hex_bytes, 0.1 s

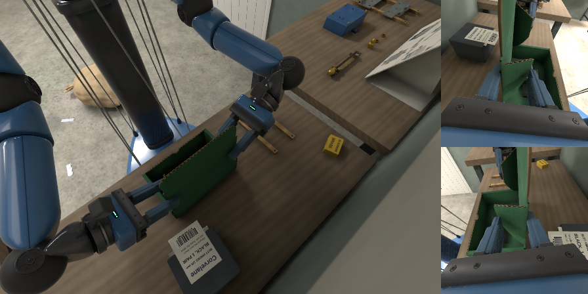R -128 444 139, 67 43 60, 69 -7 -72, 42. L 1 445 253, -65 42 -63, -67 6 74, 46. Base. Camera 586, -2 87 49, 100 3 0

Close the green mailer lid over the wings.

8007FE8007DA80578DEA67FB8257FA82F803879835800800800
